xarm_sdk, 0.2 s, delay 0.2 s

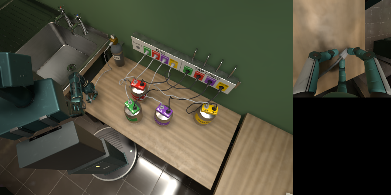R 351 -78 20, -35 22 -91, 7 98 21, 28, tips 0 -21 152, 22 13 153, -18 10 152. Base. Camera -354 -286 1293, 38 -15 -91, -41 -91 -2
arm.set_servo_cartesian([351.3, -78.1, 19.6, 167.2, -20.8, -179.3])
arm.set_gripper_position(160)
arm.move_thumb(0.0, -20.6, 151.7)
arm.move_index(21.7, 12.5, 152.8)
arm.move_middle(-18.1, 10.4, 152.3)
base.move(0.0, 0.0, 0.0)

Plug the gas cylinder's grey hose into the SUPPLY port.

arm.set_servo_cartesian([346.3, -74.6, 15.0, 164.0, -25.5, -178.0])
arm.set_gripper_position(124)
arm.move_thumb(0.0, -17.5, 152.7)
arm.move_index(19.7, 11.5, 152.8)
arm.move_middle(-14.1, 8.4, 152.3)
base.move(-0.1, 0.0, 0.0)
